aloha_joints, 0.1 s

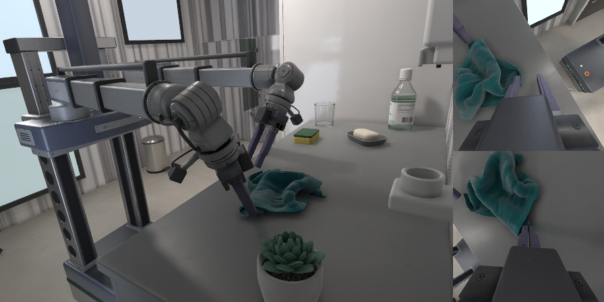R joints 16 204 219 25 -90 -57, 871 -295 892, 11 40 -91, 68 -70 -23, 2. L joints -11 183 213 33 -97 -101, 778 -110 910, -23 -51 -83, -91 41 0, 36. Torso joints 620. Camera 1125 -721 1183, -54 77 -32, 83 55 -8
[-0.201, 0.183, 0.213, 0.575, -1.691, -1.758, 0.45, 0.271, 0.204, 0.219, 0.431, -1.572, -0.997, 0.03, 0.620]

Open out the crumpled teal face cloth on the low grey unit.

[-0.201, 0.183, 0.213, 0.575, -1.691, -1.758, 0.45, 0.317, 0.206, 0.221, 0.593, -1.631, -1.107, 0.06, 0.620]
